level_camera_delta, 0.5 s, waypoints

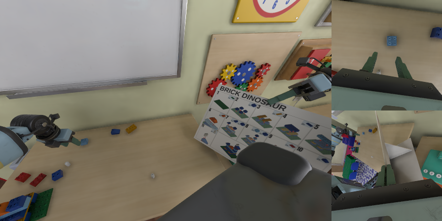R 400 244 340, -72 68 10, 56 49 67, 3. L -478 494 319, -1 97 24, 100 -1 8, 51. Base. Camera 565, 0 65 76, 100 0 0

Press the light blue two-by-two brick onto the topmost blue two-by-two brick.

R501500500499500500497 L504514544505474502500 B500500500
